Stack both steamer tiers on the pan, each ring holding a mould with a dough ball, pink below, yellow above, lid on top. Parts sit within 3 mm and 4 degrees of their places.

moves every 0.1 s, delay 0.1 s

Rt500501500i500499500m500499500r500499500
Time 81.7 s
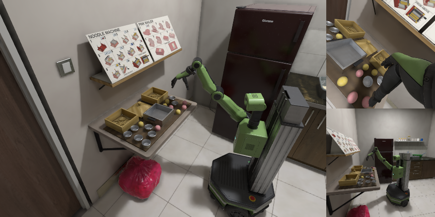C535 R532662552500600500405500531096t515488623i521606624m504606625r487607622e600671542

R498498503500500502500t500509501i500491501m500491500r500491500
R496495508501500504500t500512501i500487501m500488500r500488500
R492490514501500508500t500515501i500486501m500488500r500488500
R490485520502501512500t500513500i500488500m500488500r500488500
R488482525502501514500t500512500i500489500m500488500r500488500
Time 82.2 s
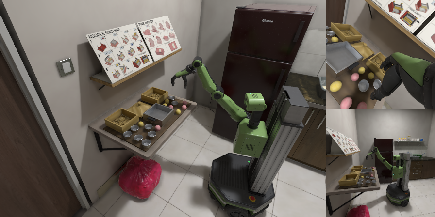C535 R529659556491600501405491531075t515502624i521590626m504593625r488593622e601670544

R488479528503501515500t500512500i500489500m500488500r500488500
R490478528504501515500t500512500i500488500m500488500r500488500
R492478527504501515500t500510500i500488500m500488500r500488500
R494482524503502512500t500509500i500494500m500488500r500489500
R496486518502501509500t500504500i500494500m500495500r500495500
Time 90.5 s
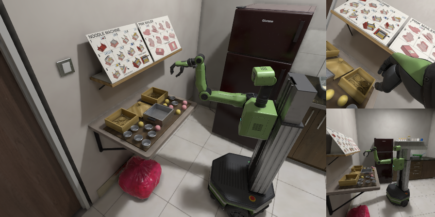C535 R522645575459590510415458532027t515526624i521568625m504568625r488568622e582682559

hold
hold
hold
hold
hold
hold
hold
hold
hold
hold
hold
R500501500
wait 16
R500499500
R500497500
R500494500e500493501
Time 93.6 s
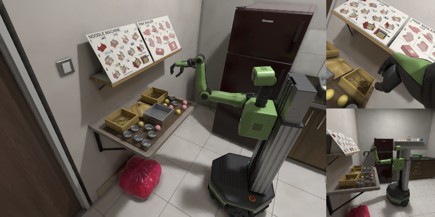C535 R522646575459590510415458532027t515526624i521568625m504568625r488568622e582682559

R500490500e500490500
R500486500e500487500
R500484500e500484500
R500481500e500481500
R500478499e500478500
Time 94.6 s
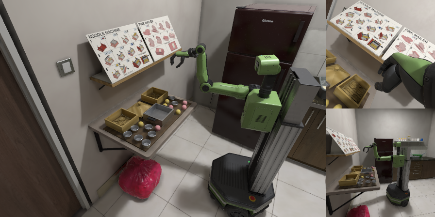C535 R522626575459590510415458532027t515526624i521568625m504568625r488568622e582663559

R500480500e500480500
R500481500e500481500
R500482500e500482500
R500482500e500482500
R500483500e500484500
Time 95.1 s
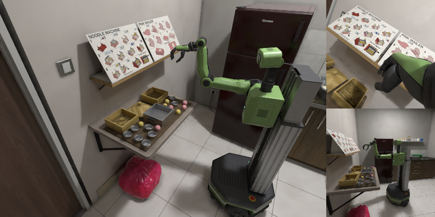C535 R522615575459590510415458532027t515526624i521568625m504568625r488568622e582652559

R500485500e500485500
R500485500e500486500
R500485500e500485500
R500485500e500485500
R500485500e500485500
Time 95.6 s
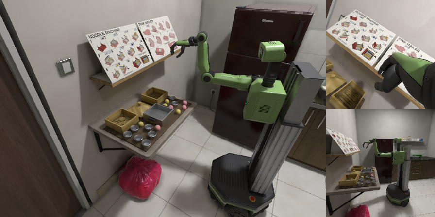C535 R522607575459590510415458532027t515526624i521568625m504568625r488568622e582644559

R500486500e499487500
R500484499e500484500
R500483499e500483500
R500484499e499484500
R500483500e500483500
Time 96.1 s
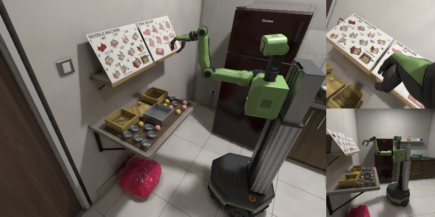C535 R522598575459590510415458532027t515526624i521568625m504568625r488568622e582635559

R500481500e500481500
R500480500e500481500
R500481500e500481500
R500483500e500483500
R500484500e500485500
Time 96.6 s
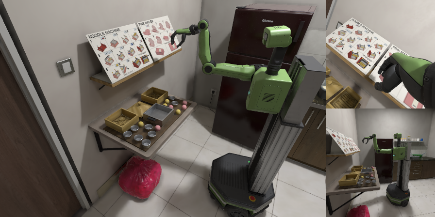C535 R522588575459590510415458532027t515526624i521568625m504568625r488568622e582625559

R500483500e500483500
R500483500e500484500
R500483499e500484500
R500483500e500483500
R500483500e500483500
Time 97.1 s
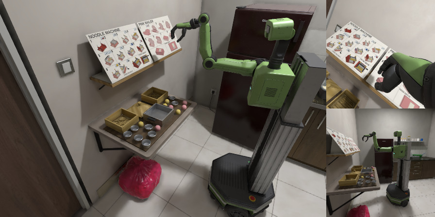C535 R522579575459590510415458532027t515526624i521568625m504568625r488568622e582616559

R500484500e500485500
R500485500e500485500
R500486499e499486500
R500484499e500484500
R500482500e500483500
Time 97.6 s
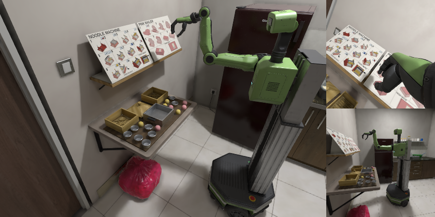C535 R522571575459590510415458532027t515526624i521568625m504568625r488568622e582607559

R500482500e500482500
R500484500e500484500
R500485500e500485500
R500485500e500485500
R500486500e499486500
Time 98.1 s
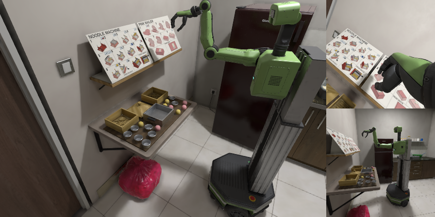C535 R522562575459590510415458532027t515526624i521568625m504568625r488568622e582598559

R500485500e500485500
R500484500e500484500
R500485499e499485500
R500488499e499488500
R500491500e499492500
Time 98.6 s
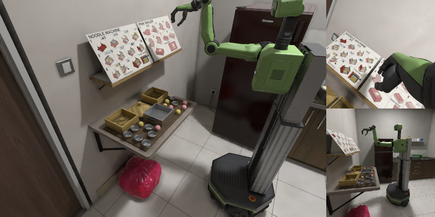C535 R522553575459590510415458532027t515526624i521568625m504568625r488568622e582590559

R500495500e499494501
hold
hold
hold
hold
R499506499501500502500
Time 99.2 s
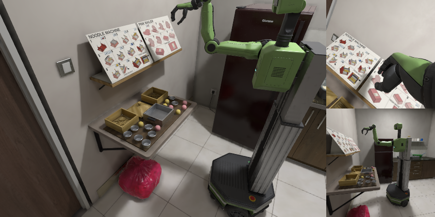C535 R522552575459591510415458532027t515526624i521568625m504568625r488568622e582588559

R498515499501500503500
R495529499500500500500
R492541498499499496500
R490549498498499496500
R490551498498499497500
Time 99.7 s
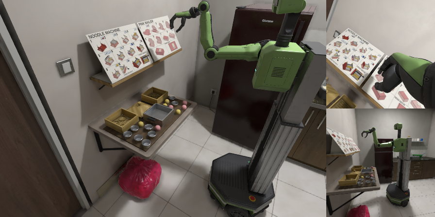C535 R519566574459591509415459531027t515526624i521568625m504568625r488568622e583599558

R491551498499499498500
R491551498499499498500
R491551498498499497500
R490552497498499497500
R490552497498499498500
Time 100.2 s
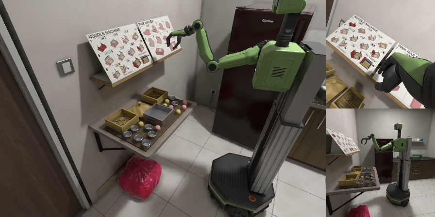C535 R514595573464593506412464531027t515526624i521568625m504568625r488568622e587620555

R491551498498499498500
R491551498499499498500
R490551498499499498500
R490552498498500498500
R491552498498500498500
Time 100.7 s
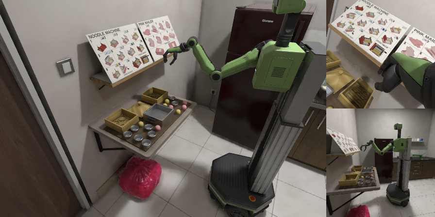C535 R509623572467594503410468531027t515526624i521568625m504568625r488568622e595636551

R491551498499500498500
R491551498499500498500
R491551497499500498500
R491552497499500499500
R491551498
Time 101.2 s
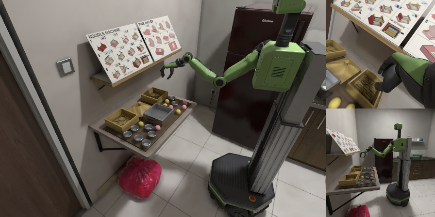C535 R504652570471596500409473531027t515526624i521568625m504568625r488568622e602646547

R491551498499500499500
R491549498
R492546498
R494536498
R496523499
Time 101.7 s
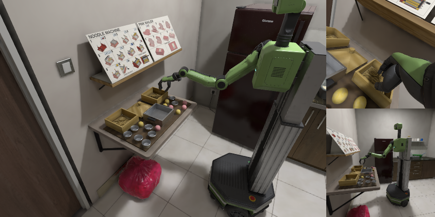C535 R499679569472596499409474532027t515526624i521568625m504568625r488568622e605650546

R498511499
hold
hold
hold
hold
R500508501
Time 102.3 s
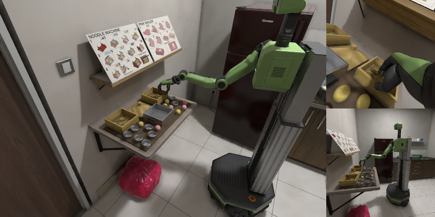C535 R499683569472596499409474531027t515526624i521568625m504568625r488568622e605650545

R500516501500501500500
R500520501
R499520500
R500517500
R500512500
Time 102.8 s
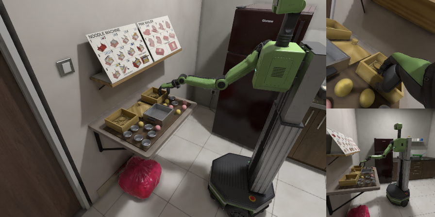C535 R498692569472596499409474532027t515526624i521568625m504568625r488568622e605650546

R500506500
hold
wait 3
Rt500504500i500496500m500496500r500495500
hold
Ri500496500m500496500r500494500
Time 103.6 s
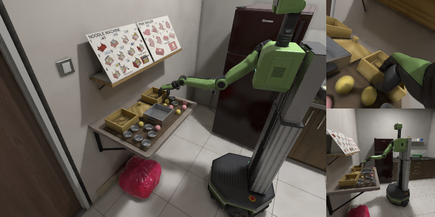C535 R498694569472596499409474532025t515527624i521567625m504567625r488567622e605650546

Rt500503500i500496500m500496500r500494500
Rt500503500i500496500m500496500r500495500
Rt500503500i500496500m500496500r500494500
Rt500503500i500496500m500496500r500494500
Rt500503500i500496500m500496500r500494500
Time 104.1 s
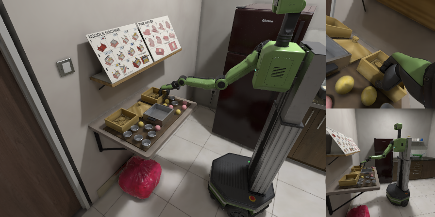C535 R498694569472596499409474532013t515532624i521560625m504560625r488558622e605650546

Rt500503500i500495500m500496500r500495500
Rt500504500i500501500m500495500
Rt500499500i500501500m500495500
Rm500495500
Rt501514495i499489496m500498498
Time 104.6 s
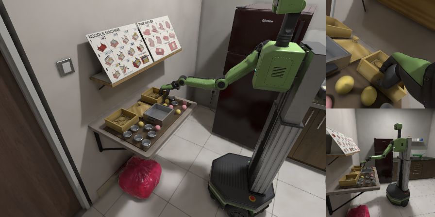C535 R498694569472596499409474532007t515535625i521559626m504554625r487551622e605650546

Rt503529488i499481493m501494496
Rt504534484i499480492m501492495
R500500500t504534484i499479491m501491495
Rt503535481i496476488m500489494
Rr500499499
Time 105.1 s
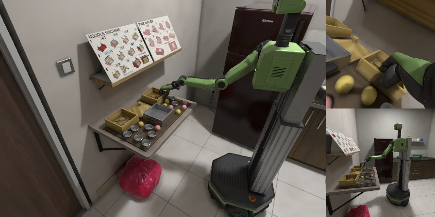C535 R498694570472596499409474532002t517538624i523557626m505553625r487551622e605650546

Rr501493497
hold
hold
Rt504534482i497476488r501495497
hold
Rt503534481
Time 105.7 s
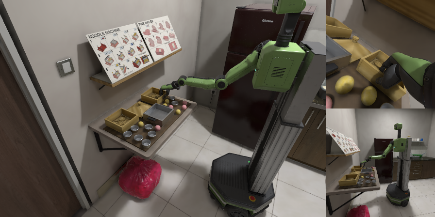C535 R498694569472596499409474532002t517538624i522557626m504553625r487550621e605650546

Rt502534481
hold
Rt501534481
hold
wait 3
R500492500
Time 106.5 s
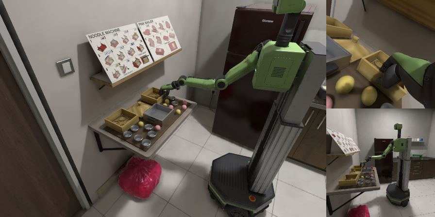C535 R498694569472596499409474532002t516538623i521557626m504553625r487550621e605650546

R501483501500500501500
R504476501500501502500
R508474502500501503500
R516478504501502503500
R524487506501502503500
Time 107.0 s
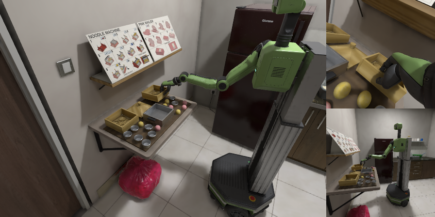C535 R501684570469595499410472534002t516539623i521558626m504553625r487550621e608652545

R529493507501503503500
R531493507502503503500
R533493506502503503500
R535494504502503503500
R537494502502502502500
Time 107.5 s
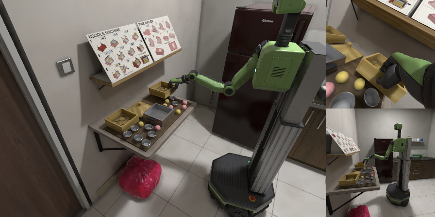C535 R517680573465594503413467538002t516539623i521558626m504553625r487550621e622662545

R538493501502502502500
R540493499502502502500
R542493497502502502500
R544493495
R545493493502501501500
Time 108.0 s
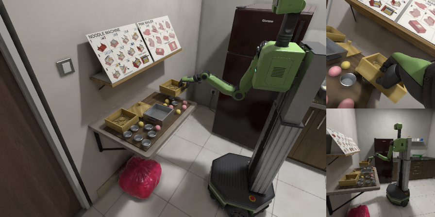C535 R539677573462592507416463540002t516539623i521558626m504553625r487550621e641670543

R545493492
R542493491502500501500
R534494492
R524496495501500500500
R512498498
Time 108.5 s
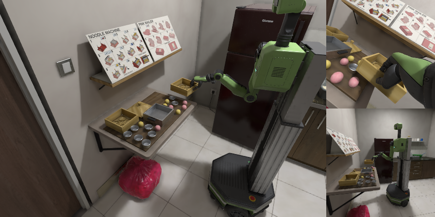C535 R560674569462592509417461539002t516539623i521558626m504553625r487550621e662673541

hold
hold
hold
hold
hold
B500500504
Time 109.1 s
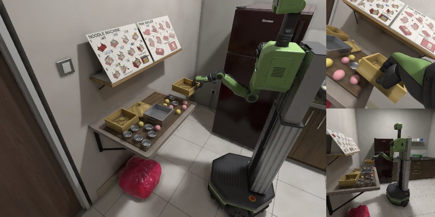C535 R562674568462592509416462539002t516539623i521558626m504553625r487550621e664673541

B500500512
B500500522
R500499499 B500500531
B500500539
R500499500501500501500 B500500547
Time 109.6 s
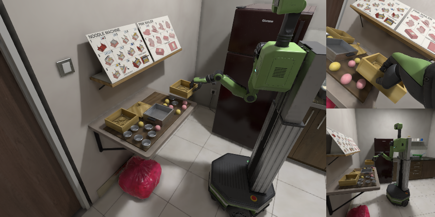C535 R556674560462592506414462533002t516539623i521558626m504553625r487550621e661673541

R500499500 B500500554
B500500560
B500500565
B500500570
B500500574
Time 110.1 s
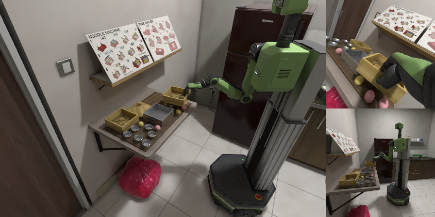C535 R543674534461592498409461513002t516539623i521558626m504553625r487550621e650673538

R500499499 B500500578
B500500580
B500500582
B500500582
B500500581
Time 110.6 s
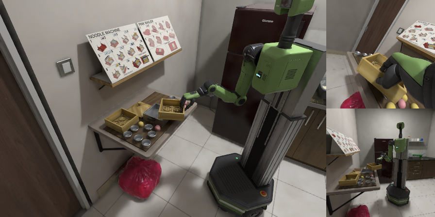C535 R534674494463592486409461485002t516539623i521558626m504553625r487550621e636673531

B500500579
R500498501500500501500 B500500576
B500500573
B500500568
B500500563
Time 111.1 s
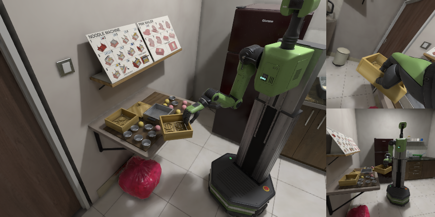C535 R538674456469592476417461459002t516539623i521558626m504553625r487550621e624673520

B500500557
B500500550
R500499501 B500500542
B500500535
R500499502 B500500527
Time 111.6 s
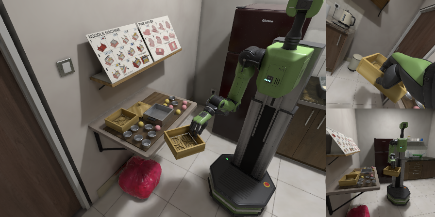C535 R546674432474592470427461444002t516539623i521558626m504553625r487550621e619673510

B500500518
R500499502 B500500509
B504500502
B513500499
B525500499
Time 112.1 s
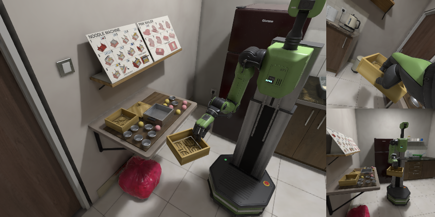C535 R549674426475592469429461441002t516539623i521558626m504553625r487550621e617673508

B538500500
B548500500
B556500500
B561500501
B563500501
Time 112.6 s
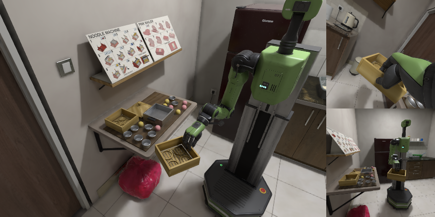C535 R532674408475592469429461441002t516539623i521558626m504553625r487550621e602673492

B562500501
B558500500
B552500500
B544500500
B533500501
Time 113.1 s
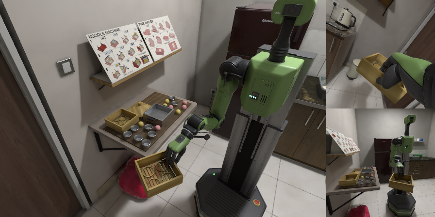C535 R510674385476592469429461441002t516539623i521558626m504553625r487550621e580673468

B521500501
B508500500
B501500495
B499500486
B500500474
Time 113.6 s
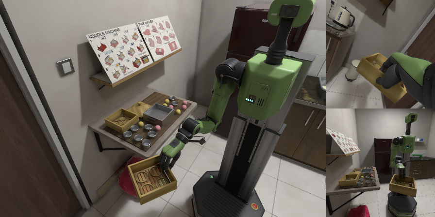C535 R505674380475592469429461441002t516539623i521558626m504553625r487550621e573673461

R498500500 B500500464
B500500456
R500498502 B500500448
B500500440
R500499502 B500500434
